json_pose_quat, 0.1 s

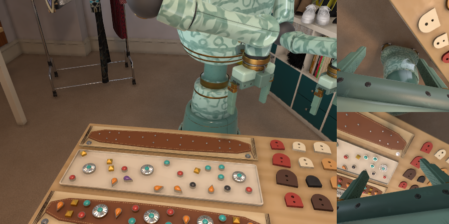R 373 -172 200, 0 0 -100, 0 100 0, 110. L 407 172 102, 0 0 -100, 0 -100 0, 110. Base. Camera 845 -683 628, -73 39 -57, 48 88 -1
{"right": {"position": [0.373, -0.172, 0.200], "rotation": [0.000, 0.000, -1.000, 0.000], "gripper": 0.110}, "left": {"position": [0.407, 0.172, 0.102], "rotation": [0.000, 1.000, 0.000, 0.000], "gripper": 0.110}, "base": [0.000, 0.000, 0.000]}

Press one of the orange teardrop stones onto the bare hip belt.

{"right": {"position": [0.379, -0.183, 0.187], "rotation": [0.000, -0.008, -1.000, -0.002], "gripper": 0.070}, "left": {"position": [0.407, 0.172, 0.101]}}
